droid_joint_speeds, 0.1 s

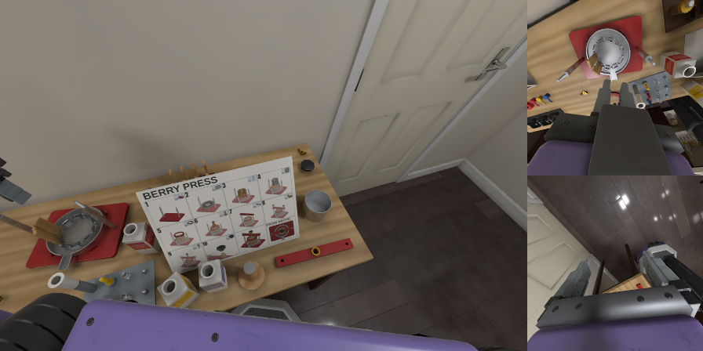R joints 147 68 29 53 -31 -118 -71, 450 -670 354, 0 0 -100, -100 6 0, 94. L joints 136 111 66 96 -45 -146 36, 322 629 275, 0 0 -100, -14 -99 0, 19. Torso joints 796. Base. Head 6 54. Camera 122 7 722, 58 6 -81, 10 -100 0

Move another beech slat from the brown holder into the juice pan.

[0.00, 0.00, 0.00, 0.00, 0.00, 0.00, 0.00, 0.00, 0.38, -0.10, -0.67, 0.37, -0.23, 0.43, -1.46, 0.77, -0.001, 0.000, 0.000, 0.00, 0.00, 0.00]
